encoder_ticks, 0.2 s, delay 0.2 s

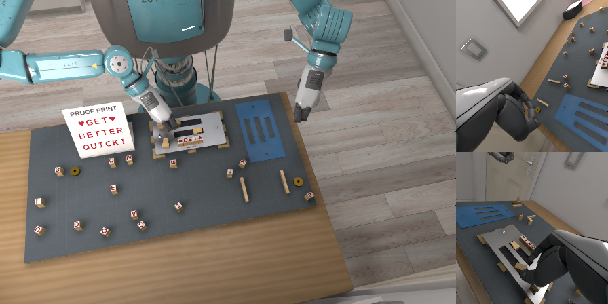R joints 75 41 -103 130 21 -61 95, 371 -43 65, -10 27 -96, 95 31 -1, 11, tips 15 28 124, 15 65 125, 6 43 74. L joints 33 37 -7 121 49 -95 5, 482 270 184, 0 0 -100, -91 42 0, 0, tips 17 -42 106, 19 -54 107, 7 -44 68. Torso joints 294. Base. Camera 868 -30 876, -41 14 -90, 22 97 5
2897,2509,871,3531,2289,1351,3125,11,15,28,124,15,65,125,6,43,74,2420,2474,1973,3420,2611,962,2102,0,17,-42,106,19,-54,107,7,-44,68,294,0,0,2048

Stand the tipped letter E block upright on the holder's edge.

2869,2507,869,3521,2248,1349,3141,11,15,28,124,15,65,125,6,43,74,2420,2474,1973,3420,2611,962,2103,0,18,-43,106,19,-52,106,6,-44,67,294,0,0,2048
